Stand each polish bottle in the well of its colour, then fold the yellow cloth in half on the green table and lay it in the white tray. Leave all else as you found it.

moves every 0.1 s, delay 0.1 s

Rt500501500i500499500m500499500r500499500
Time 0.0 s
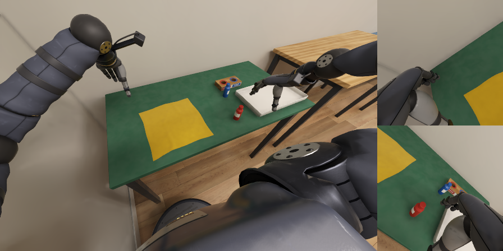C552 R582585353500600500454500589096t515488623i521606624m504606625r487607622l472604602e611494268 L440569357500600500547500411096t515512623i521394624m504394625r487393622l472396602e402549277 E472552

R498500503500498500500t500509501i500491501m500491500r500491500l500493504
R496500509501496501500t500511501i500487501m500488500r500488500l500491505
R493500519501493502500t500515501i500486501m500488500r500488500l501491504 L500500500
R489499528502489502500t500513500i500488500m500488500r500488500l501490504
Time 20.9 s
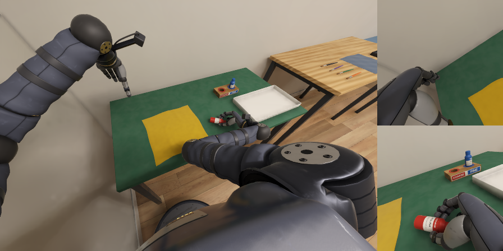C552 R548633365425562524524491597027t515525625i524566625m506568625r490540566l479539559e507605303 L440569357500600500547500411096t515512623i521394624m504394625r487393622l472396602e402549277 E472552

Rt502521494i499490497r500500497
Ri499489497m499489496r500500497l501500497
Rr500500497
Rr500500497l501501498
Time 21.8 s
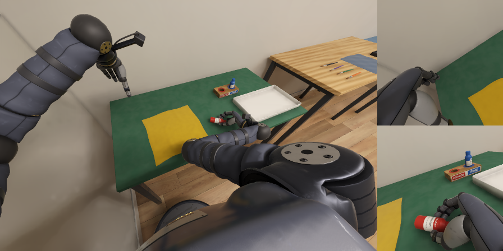C552 R548632365425562524524491597024t515527624i523565625m506567625r490540559l479539553e506604304 L440569357500600500547500411096t515512623i521394624m504394625r487393622l472396602e402549277 E472552

R500459502500499499500r499501499l500501499e500493508
R502460508502497494500e507504502
R503468516504494490500e515512499
R502481521505492488500r500502499l500501499e519515498
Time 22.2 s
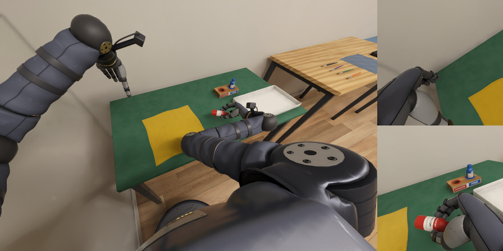C552 R548616367428565524522489597024t515527624i523565625m506567625r490541557l479540552e507601308 L440569357500600500547500411096t515512623i521394624m504394625r487393622l472396602e402549277 E472552

R502491523505492486500e520516498
R502495522505492485500e522516498
R502495522506492486500e524514498
R502495522506492486500e525512499
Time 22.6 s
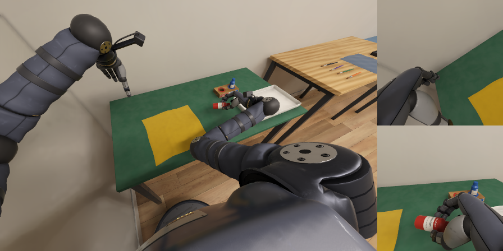C552 R550611376440578520506480598024t515527624i523565625m506567625r490543556l478541551e516607307 L440569357500600500547500411096t515512623i521394624m504394625r487393622l472396602e402549277 E472552

R502496522505492486500e527511500
R502496522505492486500e528510501
R502496522506492486500e529508502
R502496522506492486500e530506502
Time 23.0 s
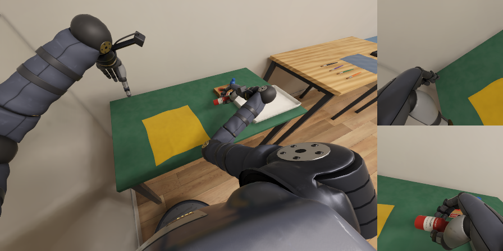C552 R551610386456588519488473596024t515527624i523565625m506567625r490543556l478541551e528612307 L440569357500600500547500411096t515512623i521394624m504394625r487393622l472396602e402549277 E472552

R502496521506492485500e531504503
R502496521506492485500e531502504
R502496521505492486500e530499506
R502496522505492486500e525495508
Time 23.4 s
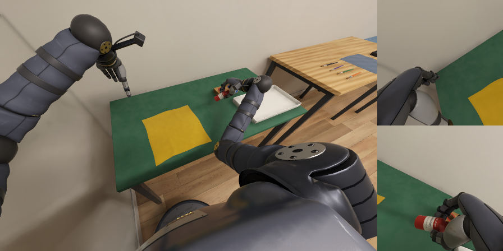C552 R553609396475594522469471590024t515527624i523565625m506567625r490543556l478541551e542614309 L440569357500600500547500411096t515512623i521394624m504394625r487393622l472396602e402549277 E472552

R502497522506492486500e524494508
R502496521506491486500e526494508
R502496521506491486500e528492508
R502496521506492486500e528490508
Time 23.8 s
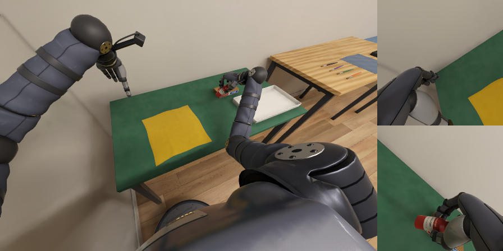C552 R555607406493596527451473583024t515527624i523565625m506567625r490543556l478541551e554612312 L440569357500600500547500411096t515512623i521394624m504394625r487393622l472396602e402549277 E472552

R502497521505492486500e527488508
R502497521505492486500e525486509
R502497521506492486500e518486510
R502497521506492486500e515486510
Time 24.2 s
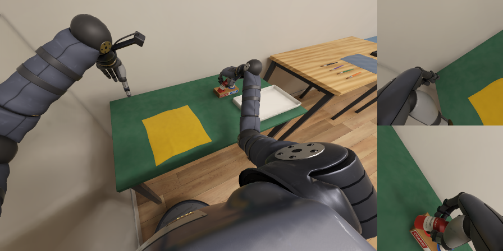C552 R556606416510593534436480574024t515527624i523565625m506567625r490543556l478541551e565606316 L440569357500600500547500411096t515512623i521394624m504394625r487393622l472396602e402549277 E472552

R502497521506491485500e516484510
R503497521506491485500e512484510
R502498520505492486500
R501505518505493488500
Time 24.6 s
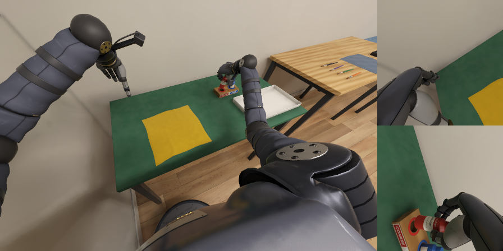C552 R558605426526586544423491563024t515527624i523565625m506567625r490543556l478541551e572599321 L440569357500600500547500411096t515512623i521394624m504394625r487393622l472396602e402549277 E472552

R501512515504494490500t501520494
R501517509502496493500
R501516503
R500511500
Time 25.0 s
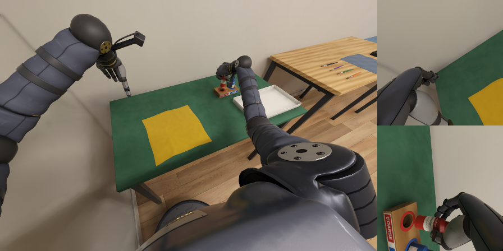C552 R559609433535579551417500556024t515527624i523565625m506567625r490543556l478541551e572596323 L440569357500600500547500411096t515512623i521394624m504394625r487393622l472396602e402549277 E472552

R499503500501500500500
hold
hold
hold
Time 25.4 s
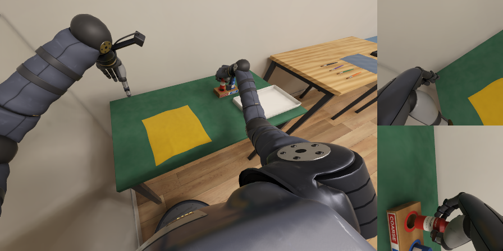C552 R559612433535578552417500556024t515527624i523565625m506567625r490543556l478541551e571597323 L440569357500600500547500411096t515512623i521394624m504394625r487393622l472396602e402549277 E472552

R501501498
R501503497
R500504497
R500505497499500501500
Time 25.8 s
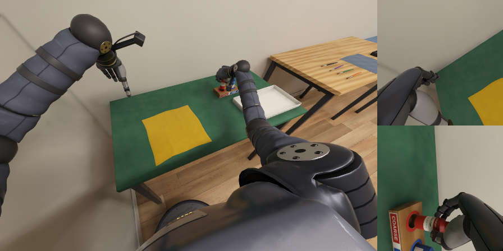C552 R560613432535578552417500556024t515527624i523565625m506567625r490543556l478541551e572598322 L440569357500600500547500411096t515512623i521394624m504394625r487393622l472396602e402549277 E472552

R500505498
R500505499
R500505500
R500505500
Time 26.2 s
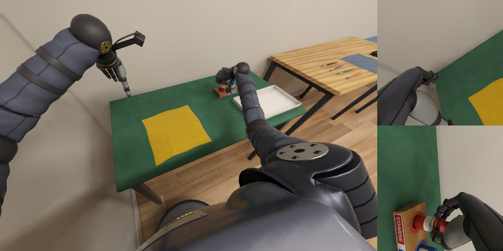C552 R559615431534579551417500556024t515527624i523565625m506567625r490543556l478541551e572599321 L440569357500600500547500411096t515512623i521394624m504394625r487393622l472396602e402549277 E472552

R500505499
R500505499
R500505500
R500505500
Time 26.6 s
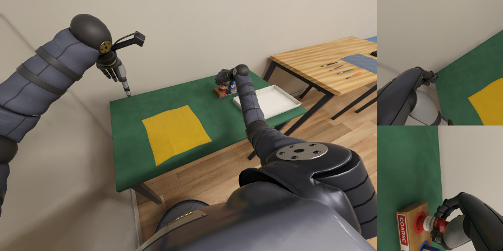C552 R559618431534579551417500556024t515527624i523565625m506567625r490543556l478541551e572600320 L440569357500600500547500411096t515512623i521394624m504394625r487393622l472396602e402549277 E472552

R499505499
R499505499
R500505500
R500504500
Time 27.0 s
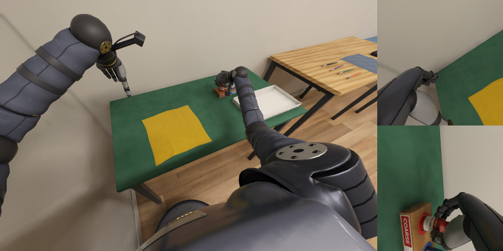C552 R559620431534579551417500556024t515527624i523565625m506567625r490543556l478541551e571600320 L440569357500600500547500411096t515512623i521394624m504394625r487393622l472396602e402549277 E472552

hold
Rt500520494m500490496
hold
Rt500518495i499491498m500491497
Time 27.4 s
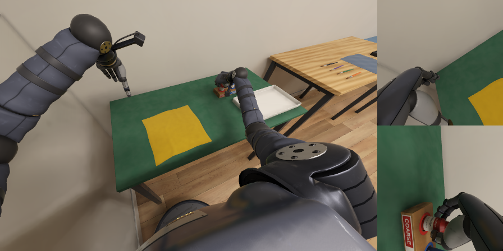C552 R559621431534579551417500556024t515527624i523565625m506567625r490543556l478541551e571601320 L440569357500600500547500411096t515512623i521394624m504394625r487393622l472396602e402549277 E472552

Rt500508498i500496499m500496499
Rt501500500i500501500m499500500
Rt501498500i500502500m500502500
Rt501498500i500503500m500503500
